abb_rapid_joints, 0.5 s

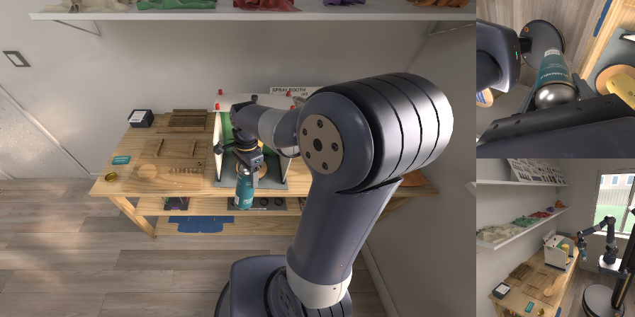R joints -20 21 95 1 77 79, 378 121 276, -21 -7 -97, 83 51 -22, 65. Torso joints 583. Base. Head 0 49. Camera 19 154 786, 66 0 -75, 0 -100 0
MoveAbsJ [-20.3,20.8,95.3,0.6,76.9,79.1], vmax, fine, tool0;
g_MoveTo 65.2;
Set_torso [582.6];
Set_base [0.0,0.0,0.0];
Set_head [0.1,48.7];

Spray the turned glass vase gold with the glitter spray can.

MoveAbsJ [-8.7,26.8,96.9,-6.8,60.4,62.8], vmax, fine, tool0;
g_MoveTo 55.4;
Set_base [-0.1,-0.1,0.0];
